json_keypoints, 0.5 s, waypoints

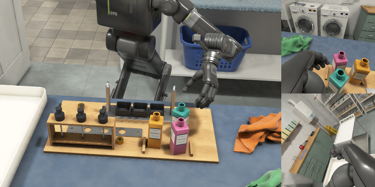R 496 -186 537, 83 53 -18, 50 -85 -17, 96, tips 15 -12 123, 21 106 124, 4 106 125, -13 107 122, -28 104 102. L 472 468 174, 45 -45 -77, -71 -70 0, 76, tips 15 -1 125, 21 -92 126, 4 -92 125, -12 -93 122, -28 -94 107. Base. Camera 1506 694 933, -75 -31 -59, -40 92 3
{"right": {"points": [396.6, -249.1, 558.1, 467.4, -136.8, 546.6, 525.5, -235.3, 527.1], "thumb": [14.9, -12.0, 123.1], "index": [21.1, 105.6, 124.2], "middle": [3.9, 106.3, 125.3], "ring": [-12.6, 106.7, 121.6], "little": [-28.2, 104.4, 102.2]}, "left": {"points": [418.7, 522.6, 266.8, 438.2, 434.6, 174.1, 506.7, 501.7, 174.5], "thumb": [15.1, -1.1, 124.7], "index": [21.0, -92.1, 125.7], "middle": [4.1, -91.9, 125.3], "ring": [-12.4, -93.0, 121.6], "little": [-27.9, -94.2, 107.4]}, "base": [0.0, 0.0, 0.000]}

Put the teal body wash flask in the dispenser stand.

{"right": {"points": [397.1, -249.6, 557.7, 467.9, -137.2, 546.3, 526.0, -235.7, 526.8]}, "left": {"points": [420.9, 475.5, 258.8, 479.0, 405.5, 167.1, 509.7, 496.2, 167.2], "thumb": [15.2, -0.8, 124.7], "index": [21.0, -92.8, 125.7], "middle": [4.1, -92.1, 125.3], "ring": [-12.5, -93.0, 121.6], "little": [-27.9, -94.2, 107.5]}, "base": [0.1, 0.0, 0.000]}
